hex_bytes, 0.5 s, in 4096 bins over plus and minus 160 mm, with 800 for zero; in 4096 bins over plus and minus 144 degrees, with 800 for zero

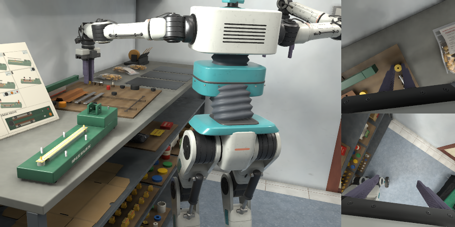R 566 230 1819, 0 100 0, 99 0 11, 128. L -397 402 1749, 0 100 0, 52 0 85, 22. Base. Camera 428, 2 30 95, 100 -5 0

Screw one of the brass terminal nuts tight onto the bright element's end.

8008008008008008000007126E962280180276BFFF800800800
